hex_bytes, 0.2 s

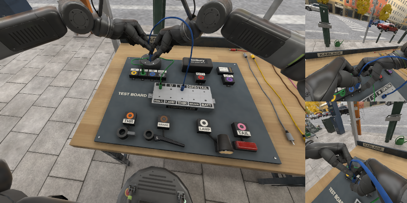R -6 268 406, -64 73 -24, -23 12 97, 13, tips 15 27 125, 15 66 126, 6 44 74, -10 40 66, -21 39 59. L -20 237 414, 72 67 -19, -25 0 -97, 0, tips 17 -40 126, 18 -51 125, 6 -45 63, -10 -43 56, -22 -42 51. Base. Camera 420, -2 82 57, 100 2 0

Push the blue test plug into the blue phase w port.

7FD800806800800800F197FF84F7FF8057C47FF800800800800800800800800800800800800800800800FFF800800800800800800800800800800800800800800800800800800
